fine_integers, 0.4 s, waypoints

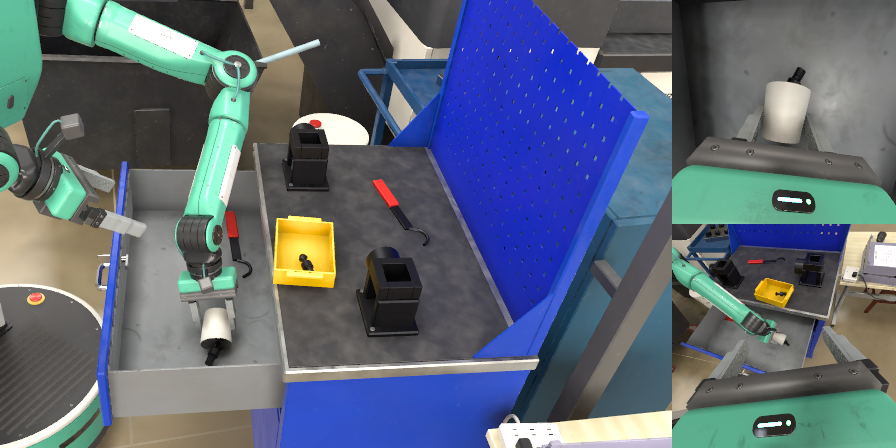R 597 -117 1148, 36 70 -62, 90 -44 2, 110. L 626 97 719, 30 -11 -95, -83 -51 -21, 57. Camera 1199 -717 1809, -31 72 -62, 87 48 13
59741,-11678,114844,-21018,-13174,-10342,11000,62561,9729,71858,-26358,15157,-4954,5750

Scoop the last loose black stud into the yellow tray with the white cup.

59768,-11713,114817,-21015,-13177,-10350,11000,65151,6148,71753,-26340,15166,-4976,4769
